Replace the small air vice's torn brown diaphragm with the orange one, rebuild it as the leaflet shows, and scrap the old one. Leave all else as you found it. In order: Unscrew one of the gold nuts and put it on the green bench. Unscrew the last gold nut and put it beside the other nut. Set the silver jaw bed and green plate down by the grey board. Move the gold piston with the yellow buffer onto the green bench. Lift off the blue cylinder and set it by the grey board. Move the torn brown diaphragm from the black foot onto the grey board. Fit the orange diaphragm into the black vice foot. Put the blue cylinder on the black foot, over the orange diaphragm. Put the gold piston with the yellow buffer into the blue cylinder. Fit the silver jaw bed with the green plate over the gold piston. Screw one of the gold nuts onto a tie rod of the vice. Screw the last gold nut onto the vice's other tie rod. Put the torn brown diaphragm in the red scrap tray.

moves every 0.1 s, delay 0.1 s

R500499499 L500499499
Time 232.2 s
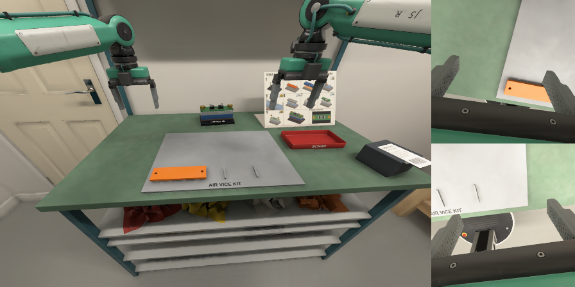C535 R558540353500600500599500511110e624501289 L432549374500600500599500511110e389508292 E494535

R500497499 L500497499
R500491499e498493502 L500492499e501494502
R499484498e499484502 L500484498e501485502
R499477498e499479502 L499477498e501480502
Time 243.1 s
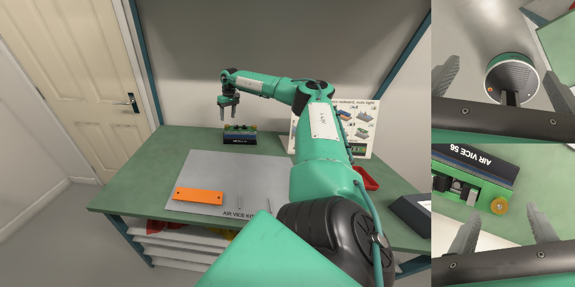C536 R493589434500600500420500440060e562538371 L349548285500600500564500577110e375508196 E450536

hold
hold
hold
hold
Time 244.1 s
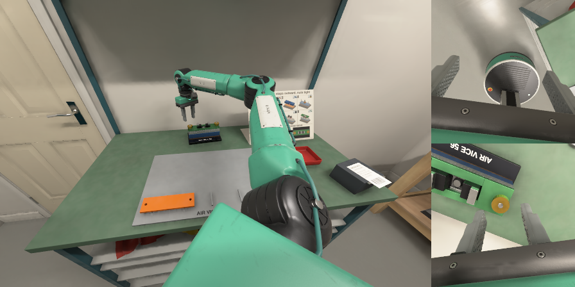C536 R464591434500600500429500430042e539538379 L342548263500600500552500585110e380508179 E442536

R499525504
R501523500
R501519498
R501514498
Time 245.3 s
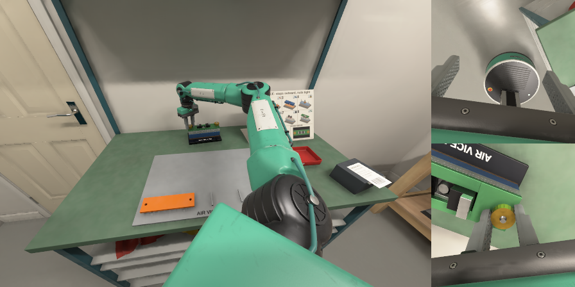C536 R463605435500600500429500430029e539543379 L342548263500600500552500585110e380508179 E442536

R500498499500496500500
R500498499500478500500
R500498498500458500500
R501498498500449500500e497500500
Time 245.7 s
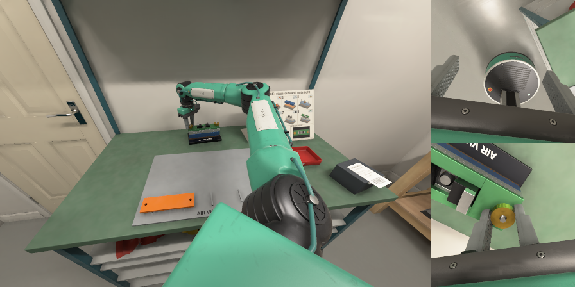C536 R463605435500600500455500411028e539544380 L342548263500600500552500585110e380508179 E442536

R501498498500447500500
R501498498500446500500
R501498499500447500500
R501498499499447500500e496501500
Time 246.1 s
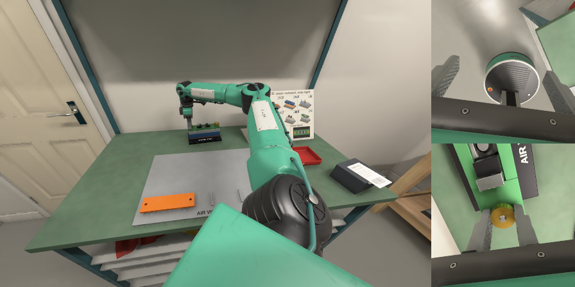C536 R463605435500600500532500405028e539545380 L342548263500600500552500585110e380508179 E442536

R501498499499448500500
R501498499499448500500
R501498499499447500500
R501498499500447500500e495499501
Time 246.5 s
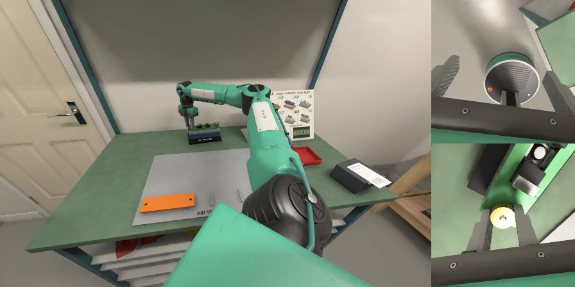C536 R463605435500600500590500457028e539546380 L342548263500600500552500585110e380508179 E442536

R501498499500447500500
R501498499500447500500
R501498499500448500500
R500498499500448500500
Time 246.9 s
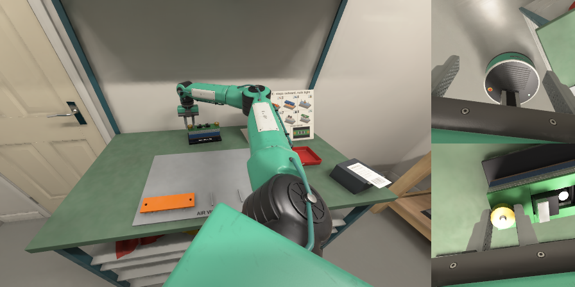C536 R463605435500600500594500535028e540546380 L342548263500600500552500585110e380508179 E442536

R500498499500452500500e494500501
R500498499500470500500
R500499499500489499500
hold
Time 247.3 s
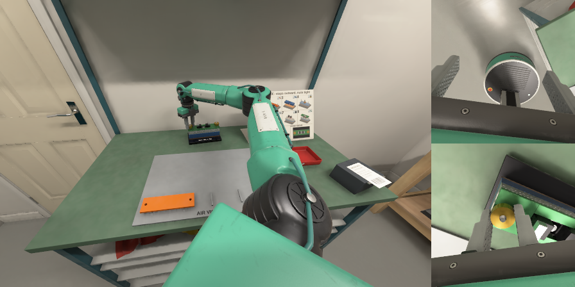C536 R463605435500600500568500573028e539546380 L342548263500600500552500585110e380508179 E442536

hold
R500499499500501500510
R500499499500501500509
hold
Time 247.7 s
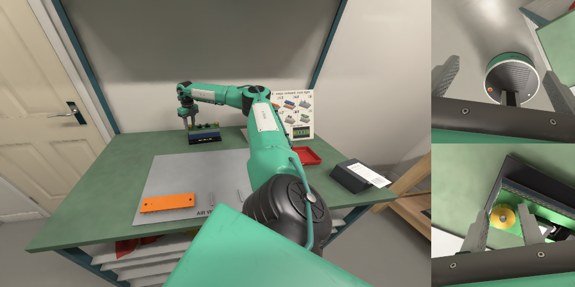C536 R463605435500600500569500573038e539547380 L342548263500600500552500585110e380508179 E442536

hold
R501498498500504500500
R501498498500523500500
R500498499500544500500
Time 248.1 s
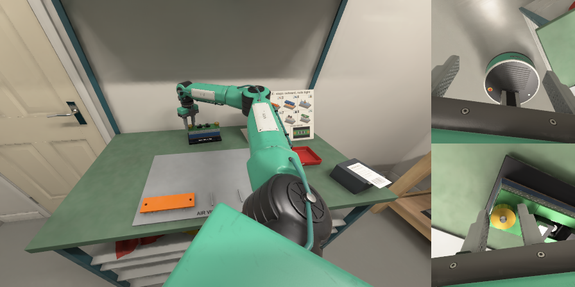C536 R463605435500600500579500562037e539547380 L342548263500600500552500585110e380508179 E442536

R500498499500553500500
R500498498501555500500e496496500
R501499498501555500500
R501498498500555500500
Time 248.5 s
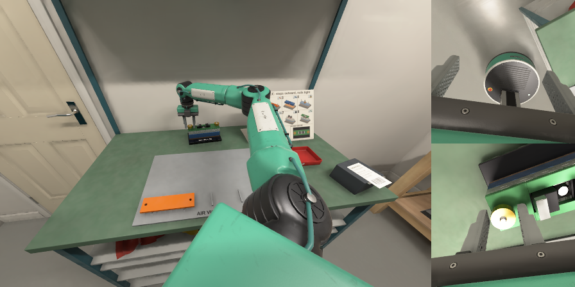C536 R463605435500600500600500495037e539546380 L342548263500600500552500585110e380508179 E442536

R501499499500555500500
R500499499501555500500e495496500
R500498499501555500500
R500497498501556500500
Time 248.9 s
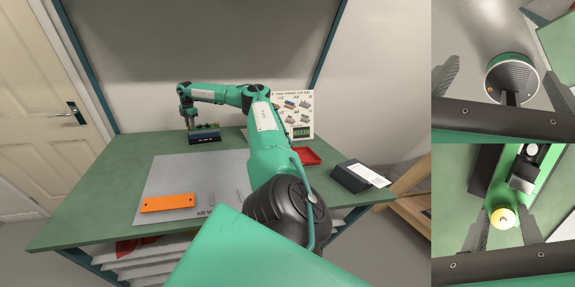C536 R463605435500600500564500423037e539545380 L342549263500600500552500585110e380508179 E442536

R501498498500556500500
R501499499500555500500e495495499
R501499499501555500500
R500498498501555500500
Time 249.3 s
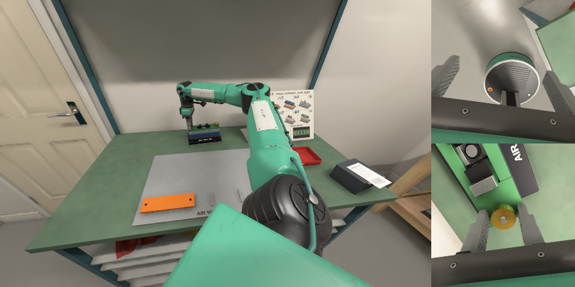C536 R463605435500600500474500403037e539543379 L342548263500600500552500585110e380508179 E442536

R500498498501555500500
R500498499500555500500
R500498499500555500500
R501499499501555500500
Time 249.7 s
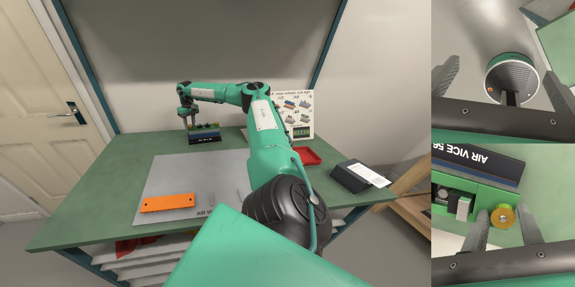C536 R463605435500600500411500454037e538543379 L342548263500600500552500585110e380508179 E442536

R501499498501556500500
R501498498500555500500
R500498499500555500500
R500499499501555500500
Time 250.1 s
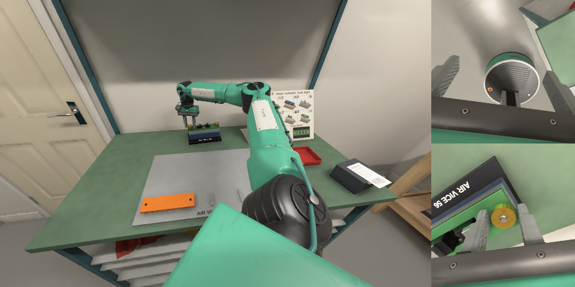C536 R463605435500600500406500535037e539543379 L342548263500600500552500585110e380508179 E442536

R500499498501555500500
R501498498500556500500
R501498499500556500500
R500498499500555500500
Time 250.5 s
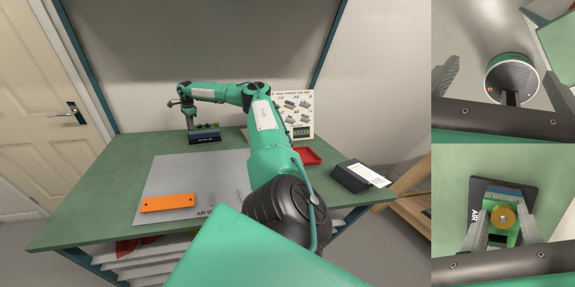C536 R463605435500600500464500593037e539543379 L342548263500600500552500585110e380508179 E442536

R500498498500555500500
R501499498500551500500
R501499499500532500500
hold
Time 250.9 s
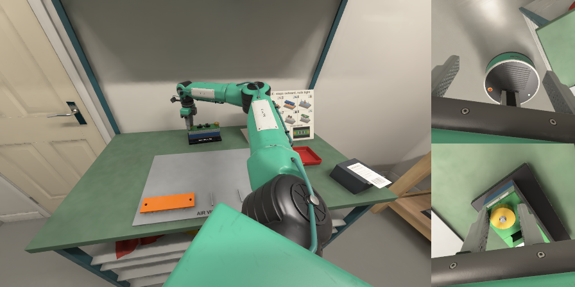C536 R463605435500600500531500595037e539543379 L342548263500600500552500585110e380508179 E442536

R500498498
R500498498500500500463
hold
hold
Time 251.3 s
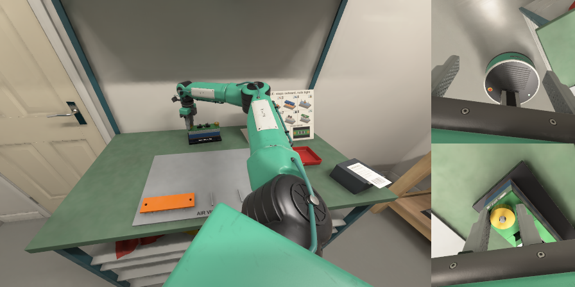C536 R463605435500600500533500595029e539543379 L342548263500600500552500585110e380508179 E442536

hold
R501499499500496500500
R501499499500477500500
R501498499500456500500
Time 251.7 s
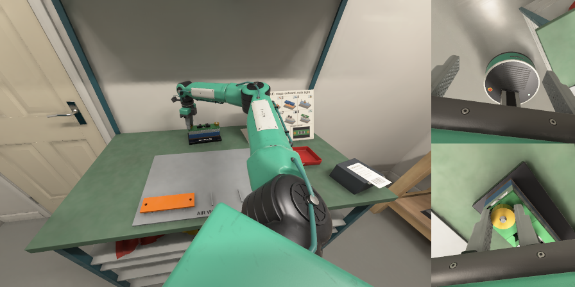C536 R463605435500600500518500598028e539544380 L342548263500600500552500585110e380508179 E442536

R501499499500447500500
R501499499500445500500
R501499499500444500500
R501499499500445500500e495500501
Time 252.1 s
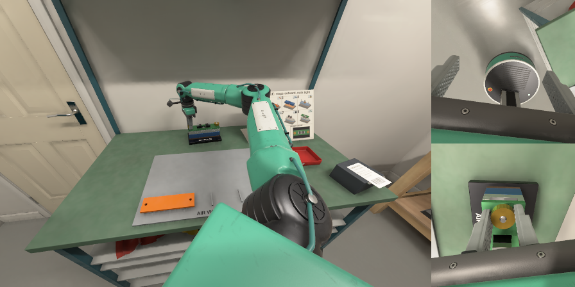C536 R463605435500600500449500586028e539545380 L342548263500600500552500585110e380508179 E442536

R501499499500445500500
R501499499500445500500
R501499499500445500500
R500499499500444500500
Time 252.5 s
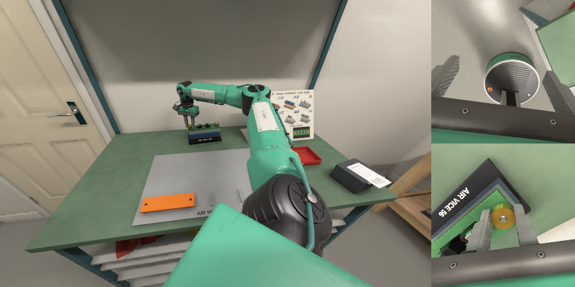C536 R463605435500600500400500510028e540546380 L342548263500600500552500585110e380508179 E442536

R500499499500444500500e496500500
R500499499500444500500
R500499499500445500500
R501498499500445500500
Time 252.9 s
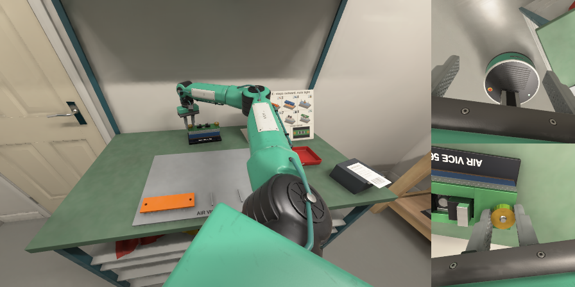C536 R463604435500600500426500432028e539547380 L342548263500600500552500585110e380508179 E442536

R501499499500445500500
R500499499500445499500e494498500
R500499499500444499500
R500499499500444500500
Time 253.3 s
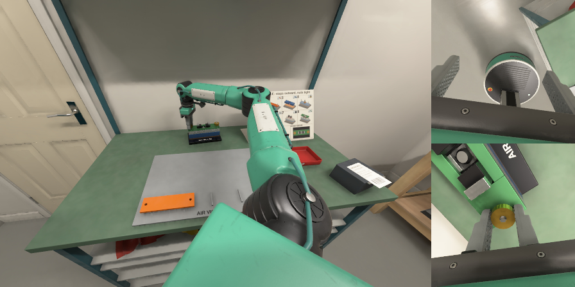C536 R463604435500600500501500400028e539547380 L342548263500600500552500585110e380508179 E442536

R500499499499445500500
R500499499499445500500
R500499499500445500500
R500498499500444500500e496498500
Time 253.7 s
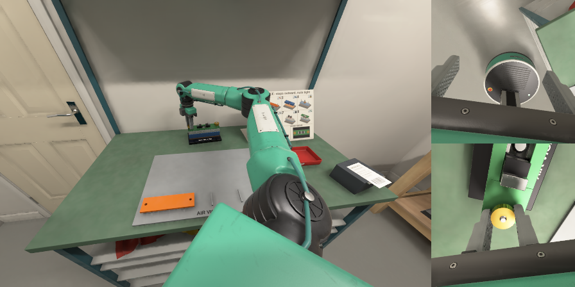C536 R463604435500600500575500434028e539549380 L342548263500600500552500585110e380508179 E442536

R500498499499445500500
R500498499499444500500
R500498499500444500500
R500498499500445500500
